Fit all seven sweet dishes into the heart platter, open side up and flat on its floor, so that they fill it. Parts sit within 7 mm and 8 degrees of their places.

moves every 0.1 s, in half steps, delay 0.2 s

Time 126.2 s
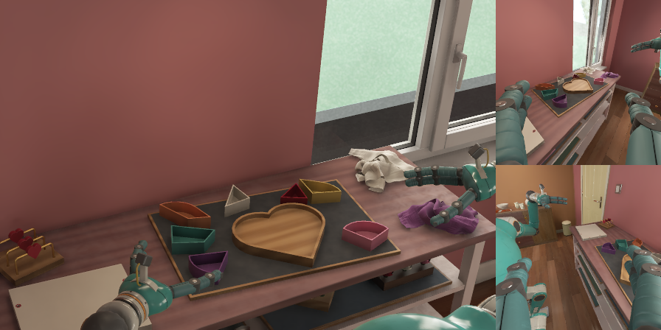C532 R594723591406530484483499598126t500425646i512574647m488574647e676774585 L476729540541511591591501459126t500575645i512426647m488426647e446792460

hold
B503498500
B510494501
B520488503
B530482504
B539477505
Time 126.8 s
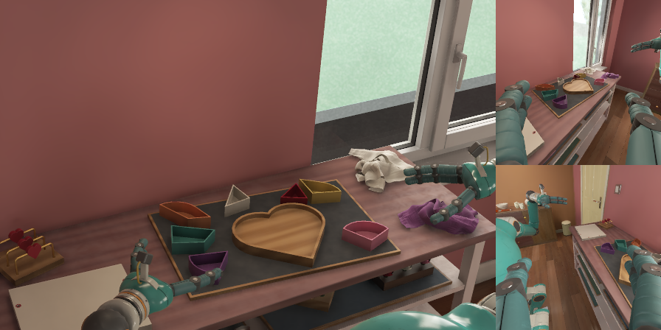C532 R594722595406530484482499598126t500425646i512574647m488574647e676774590 L476729544540511591591501459126t500575645i512426647m488426647e446792464

B546473506
B552469507
B555467507
B556466507
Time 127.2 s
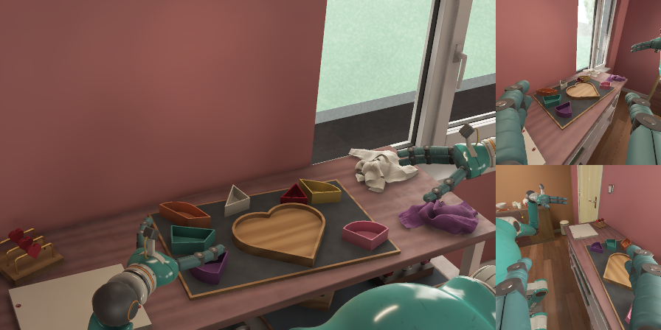C532 R594723618406530482481499598126t500425646i512574647m488574647e676774614 L477729564539511592592501461126t500575645i512426647m488426647e448792484

B556467507
B554469507
B550471506
B543474505
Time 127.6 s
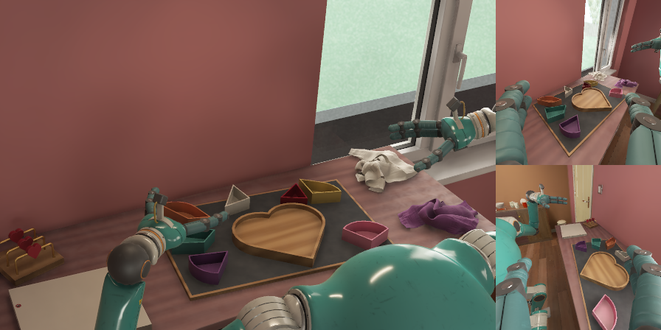C532 R594723647407530480479499598126t500425646i512574647m488574647e676774644 L477729591537511592593501463126t500575645i512426647m488426647e451792510

B535479504
B527484504
B517490503
B507495501
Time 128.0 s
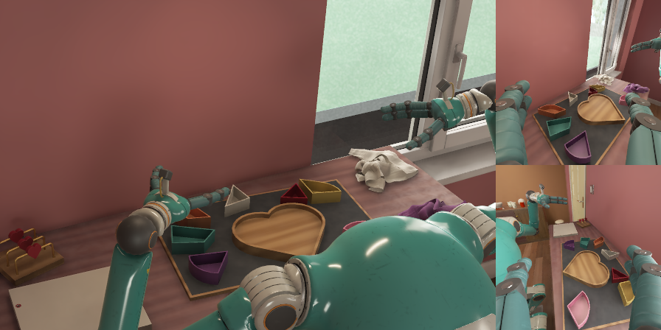C532 R593723666407530478477499597126t500425646i512574647m488574647e675774664 L478729608536511593593501464126t500575645i512426647m488426647e452792527

hold
hold
hold
hold
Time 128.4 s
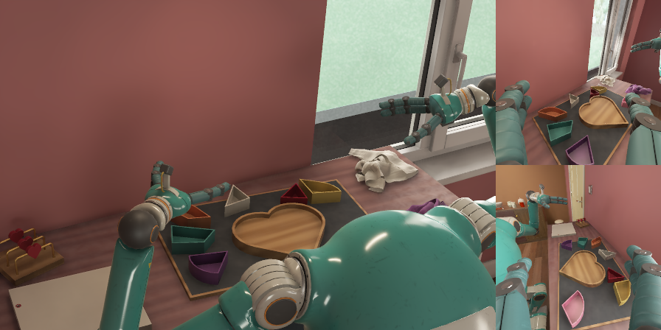C532 R593723667407530478477499597126t500425646i512574647m488574647e675774666 L478729610535511593593501464126t500575645i512426647m488426647e452792528

hold
hold
R496504501499498498500t500507500i500493500m500493500 L507504502498504501500t500492500i500508500m500508500
R491508505501496497500t500512500i500488500m500488500 L515508508497508503500t500488500i500512500m500512500
R482516510503494495500t500511500i500489500m500489500 L528512514493514504500t500489500i500512500m500512500
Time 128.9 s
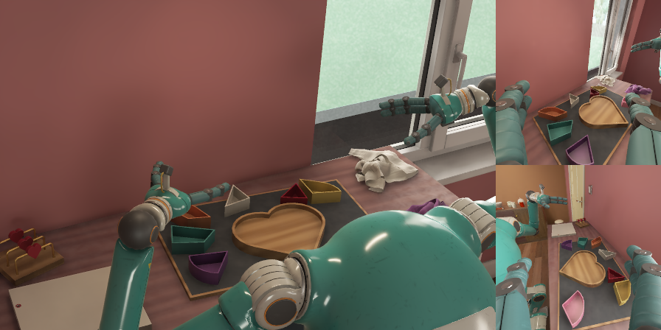C532 R593723667407530478477499597126t500425646i512573647m488573647e675774666 L478729610536511593593501464126t500575645i512426647m488426647e452792529

R473522515503492491500t500509499i500490499m500490499 L542518520490520508500t500491500i500511500m500511500
R468528519504488488500t500507500i500489500m500489500 L554524524488526508500t500493500i500511500m500511500
R465532520504486488500t500506500i500489500m500489500 L562528528487530511500t500494500i500511500m500511500
R461534521506486487500t500506500i500488500m500488500 L564530529487532513500t500494500i500511500m500511500
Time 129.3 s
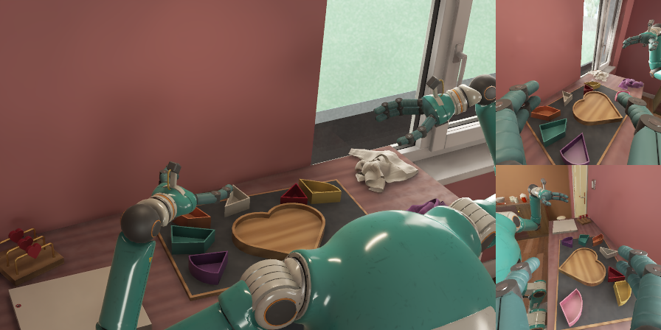C532 R589727670410535474472499596103t500439646i512559647m488559647e674771668 L485732613546518587588502453103t500561646i512441647m488441647e449788531

R461532521506488487500t500507500i500489500m500489500 L564530527489532512500t500494500i500511500m500511500
R463532521506488487500t500507500i500489500m500489500 L564530527490532514500t500493500i500511500m500511500
R463532521506486487500t500508500i500488500m500488500 L564528529490532514500t500492500i500511500m500511500
R461534521506486487500t500508500i500488500m500488500 L564528529490532516500t500491500i500512500m500512500
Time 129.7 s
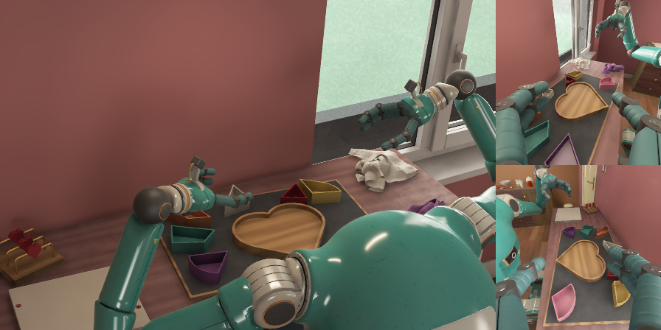C532 R581734674417545466461498592082t500446646i512546647m488546647e670766672 L500739619563531572574504433083t500554646i512454647m488454647e445780538

R461534521508488487500t500509500i500488500m500488500 L564530529490532516500t500491500i500512500m500512500
R460532519509488489500t500509500i500488500m500488500 L564530529492532515500t500491500i500512500m500512500
R460532519507486489500t500509500i500488500m500488500 L565528531495530516500t500491500i500513500m500513500
R461534521507486489500t500511500i500489500m500489500 L567528531495530516500t500489500i500512500m500512500
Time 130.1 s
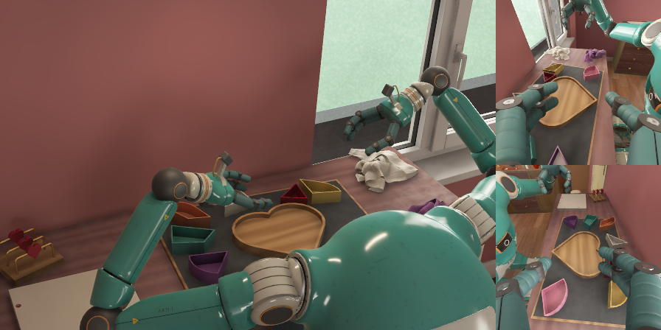C532 R573742678426555461452497588059t500456646i512532647m488532647e663762678 L514746625573543552556506417059t500544646i512468647m488468647e440769551

R463534521509488489500t500512500i500494500m500494500 L567528531495532516500t500488500i500506500m500506500
R463532521509488489500t500512500i500495500m500495500 L567528531497532518500t500487500i500504500m500504500
R460534519509486489500t500513500i500498500m500498500 L566530529497532518500t500487500
R460534519510486491500t500506498i500494498m500494498 L566530529497530518500t500494498i500507498m500507498
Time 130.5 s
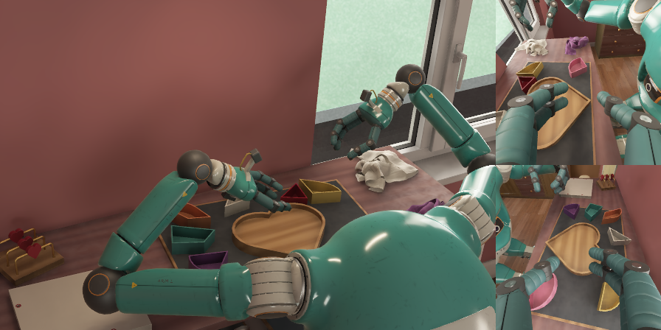C532 R565749682435563457443497582035t500469646i512521647m488521647e652761683 L528752632577554532534508406035t500531646i512479647m488479647e442765573

R462532519511488490500t500503500i500499500m500499500 L567530531500530519500t500496500i500501500m500501500
R462532519511488490500t500503500 L567528531502530518500t500498500
R462534519510486491500 L566528529502532518500
R462534519510486491500i500501500m500501500 L566530529504532518500
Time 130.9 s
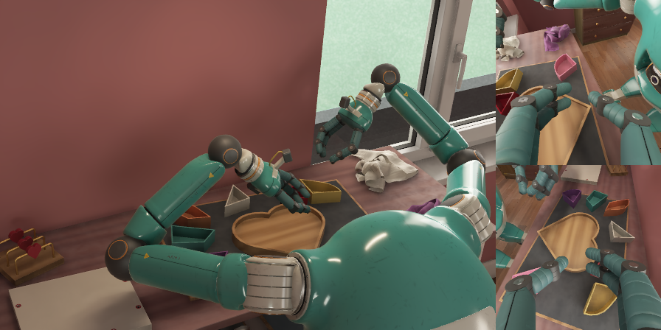C532 R556757687445571456434496575023t500477645i512517646m488517646e640761687 L543759638575565513510509401022t500522645i512483646m488483646e452763596

R463534521511488490500 L569530530503530516500
R461538521512488492500 L569532530505530515500
R460542519512486492500 L566536529508530516500
R460548519512486492500 L568544528508530516500
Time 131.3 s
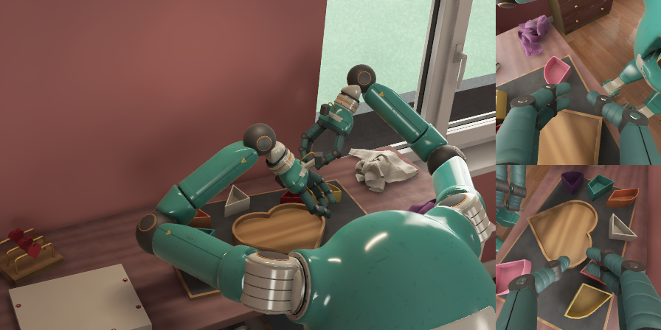C532 R548765691455578456426496568021t500480646i512519647m488519647e629760689 L557766644567574497485510402022t500521646i512481647m488481647e467762613

R462554519512488492500 L566550529508530516500
R465556516511488494500 L561550526509528514500
R471548514509490495500 L551546521508524512500
R478534511507494496500 L537534515507516508500
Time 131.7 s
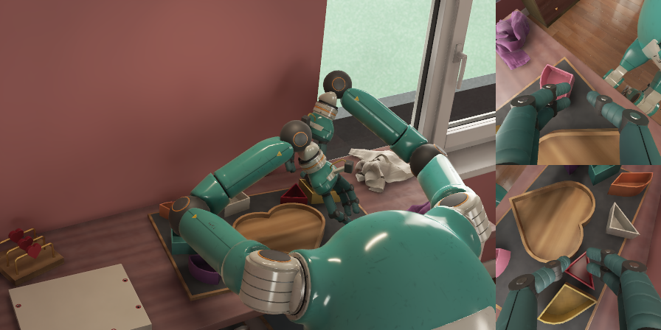C532 R540776695465584458419496559021t500480646i512519647m488519647e619761689 L572776650555582487461512409022t500521646i512481647m488481647e483760625

R487522506506496498500 L522520510504508505500
R494510502 L509508503503504501500
L503502501
R500500500
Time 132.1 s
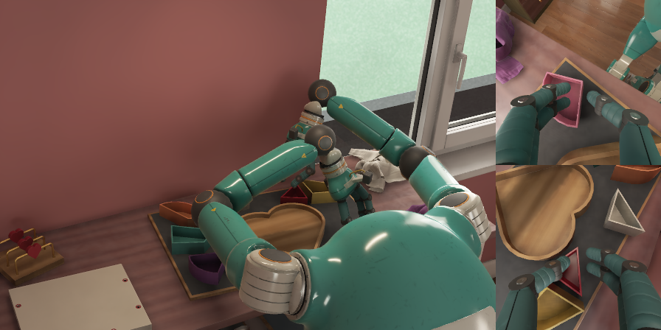C532 R536783697469586460416495555021t500480646i512519647m488519647e615762689 L578783653549586484450513414022t500521646i512481647m488481647e490760628

hold
hold
L496508499500498500500
L494516500
L494524502497498499500
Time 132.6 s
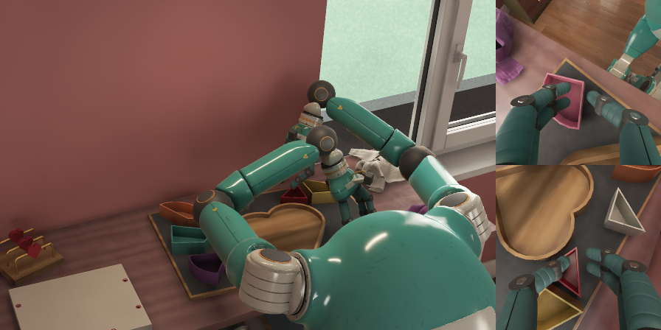C532 R536783697468586461417495555021t500480646i512519647m488519647e615762689 L578784653549586485451513414022t500521646i512481647m488481647e490761627

L496528501t500495500i500505500m500505500
L498530501t500494500i500506500m500506500
L499528498t500494500
L500524500t500494500i500506500m500506500
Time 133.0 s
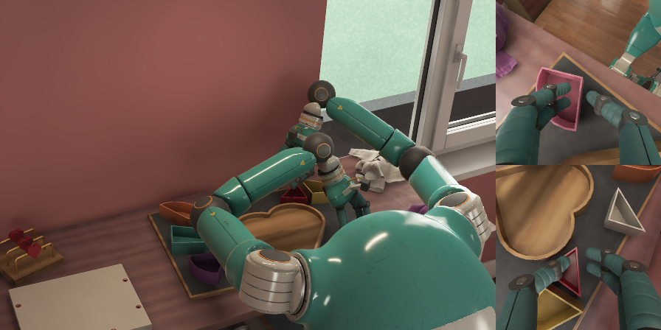C532 R536783697469586461417495555021t500480646i512519647m488519647e615762689 L577789653550585484451513413016t500517646i512484647m488484647e489765626

L500516500t500494500i500506500m500506500
L500508500t500494500i500506500m500506500
Lt500494500i500506500m500506500
Lt500498499i500502499m500502499
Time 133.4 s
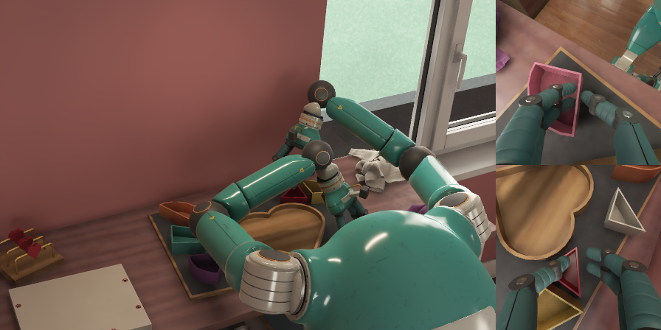C532 R536783697469586461417495555021t500480646i512519647m488519647e615762689 L577793653550585484451513414003t500510646i512491647m488491647e488767625

Lt500490495i500508496m500508496
Lt500481489i500515492m500515492
Lt500475484i500520489m500520489
Lt500476485i500519490m500519490
Lt500477486m500519490
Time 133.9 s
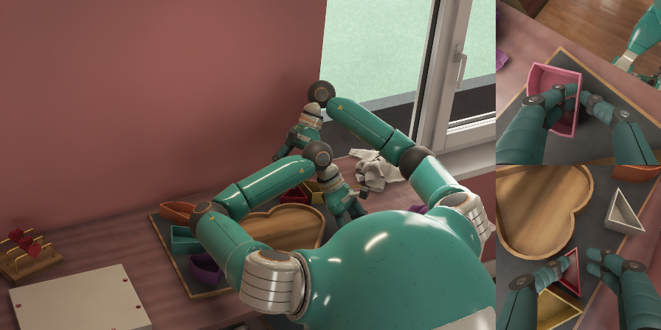C532 R536783697469586461417495555021t500480646i512519647m488519647e615762689 L577793653550585484451513414000t500508645i512493646m488493646e488767625

L500498500i500519490
L500490500
L498480501
L490462501500496500500
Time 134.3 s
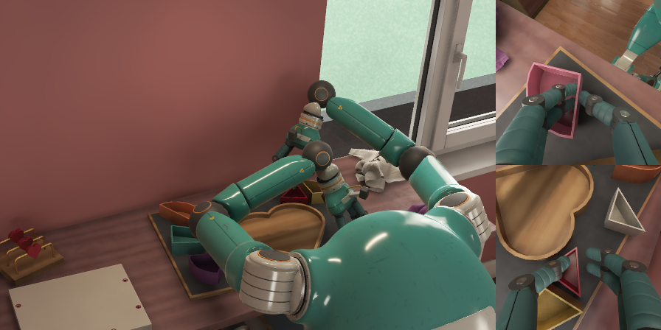C532 R536783697469586461417495555021t500480646i512519647m488519647e615762689 L577792653550585484451512414000t500507644i512493646m488493646e488766625

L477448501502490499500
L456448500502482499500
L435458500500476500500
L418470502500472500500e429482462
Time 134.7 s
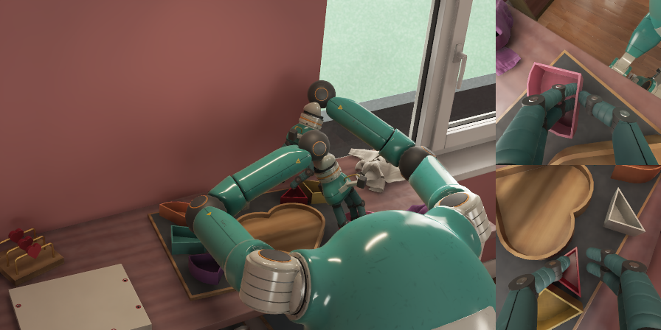C532 R536783697468586461417495555021t500480646i512519647m488519647e615762689 L572783653551585489458513410000t500507644i512493646m488493646e484762624

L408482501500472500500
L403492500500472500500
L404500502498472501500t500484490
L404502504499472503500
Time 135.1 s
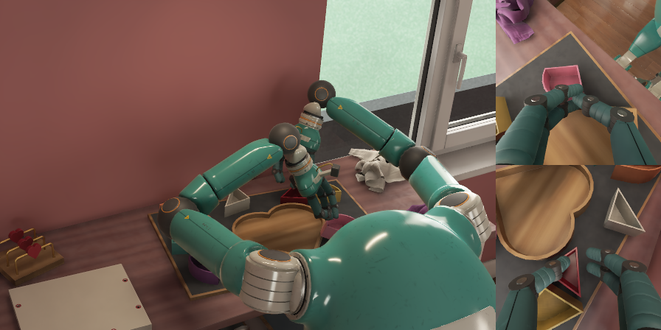C532 R536783697468586461417495555021t500480646i512519647m488519647e615762689 L553778654552585500478514403000t500501641i512498644m488498644e468760614

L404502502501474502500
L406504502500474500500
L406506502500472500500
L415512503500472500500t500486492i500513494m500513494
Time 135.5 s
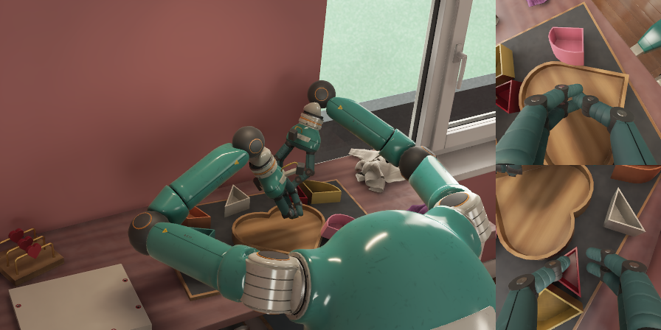C532 R536783697468586461417495555021t500480646i512519647m488519647e615762689 L532779654551585510498513401000t500501641i512498644m488498644e455760601

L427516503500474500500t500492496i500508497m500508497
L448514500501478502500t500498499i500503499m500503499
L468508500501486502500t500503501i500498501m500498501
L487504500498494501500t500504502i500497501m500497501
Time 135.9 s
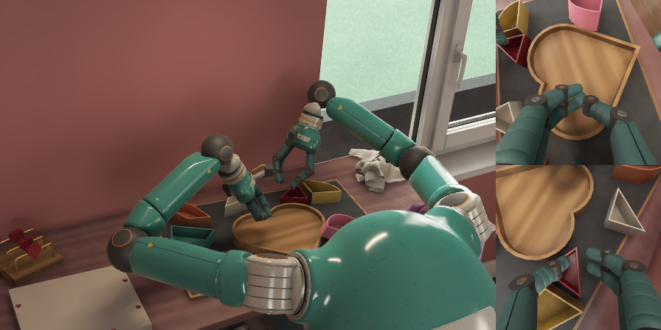C532 R536783697468586461417495555021t500480646i512519647m488519647e615762689 L516781655548585520517514402000t500502642i512497645m488497645e447761588

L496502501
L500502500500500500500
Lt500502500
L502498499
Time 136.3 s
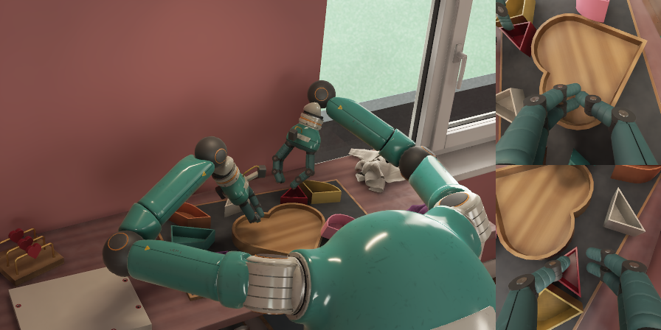C532 R536783697469586461417495555021t500480646i512519647m488519647e615762689 L514782655547586521520513403000t500505644i512495646m488495646e447761587

L511492501501500502500t500504501i500497501m500497501
L523486499500502506500t500510502i500490501m500491501
L546478498500504513500t500514502i500487501m500487501
L566472497501506515500i500489500m500489500
